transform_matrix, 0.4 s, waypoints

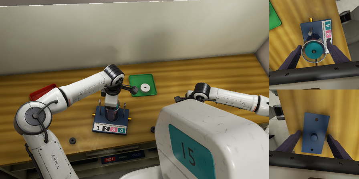R 418 -249 14, 0 -1 -100, 96 -27 0, 93. L 478 108 108, 0 0 -100, -96 27 0, 85. Camera 43 187 990, 50 -19 -85, -19 -98 11
right matrix: 0.270 0.963 0.000 0.418 0.963 -0.270 -0.005 -0.249 -0.005 0.001 -1.000 0.014; gripper: 0.093
left matrix: -0.271 -0.963 -0.004 0.478 -0.963 0.271 0.000 0.108 0.001 0.004 -1.000 0.108; gripper: 0.085

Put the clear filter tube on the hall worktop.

right matrix: 0.270 0.963 0.001 0.419 0.963 -0.270 -0.003 -0.249 -0.003 0.002 -1.000 0.062
left matrix: -0.271 -0.963 0.004 0.478 -0.963 0.271 -0.002 0.108 0.001 -0.005 -1.000 0.084; gripper: 0.082
